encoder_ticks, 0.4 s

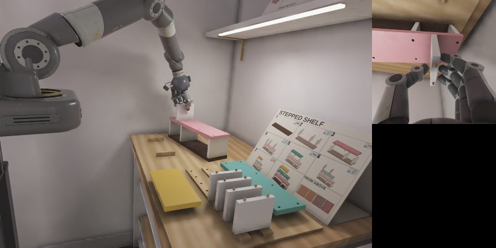R joints -8 54 39 75 -67 55 -48, 722 364 212, 33 9 -94, -8 99 6, 22, tips 0 -24 176, 30 22 179, 0 21 178, -30 22 178. Torso joints 859. Base. Camera 122 -715 419, 48 84 -25, 88 -48 6
1959,2667,2495,2907,1290,2675,1508,22,0,-24,176,30,22,179,0,21,178,-30,22,178,859,0,0,2048

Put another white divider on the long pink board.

1964,2632,2508,2895,1313,2720,1463,22,0,-24,175,30,22,179,0,22,178,-30,22,178,859,0,0,2048
